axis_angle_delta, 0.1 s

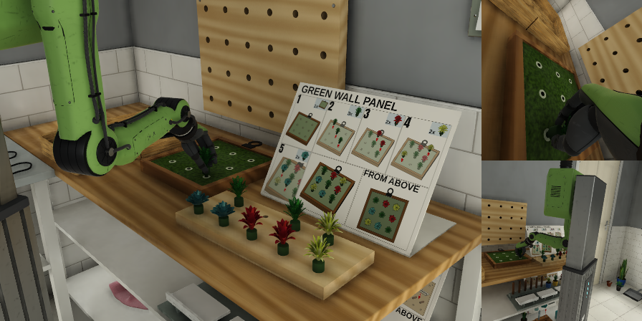R 467 -174 62, 21 -31 -93, 91 41 6, 13, tips 16 31 124, 21 61 125, 4 59 125, -12 54 121. Base. Camera -597 -780 549, 84 40 -36, 41 -91 -4

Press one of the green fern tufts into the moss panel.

position: -0.1 0.0 -1.0; rotation: 0.70 0.10 0.71 0.1; gripper: 0.0; thumb: 0.4 2.8 -1.1; index: -0.1 -1.8 -0.8; middle: 0.0 -0.8 -0.3; ring: 0.0 -0.2 -0.1
base: 0.0 0.0 0.0
